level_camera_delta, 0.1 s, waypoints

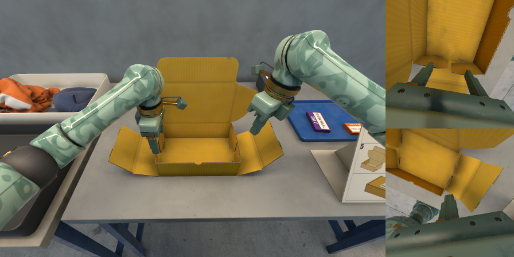R 172 348 335, -17 99 0, 79 13 59, 0. L -112 429 369, 1 100 1, -5 1 -100, 75. Base. Head 0 46. Camera 518, 0 72 70, 100 0 0

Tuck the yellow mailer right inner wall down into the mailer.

R594526530490561503500 L499508501498500500501 B500500500 E499501
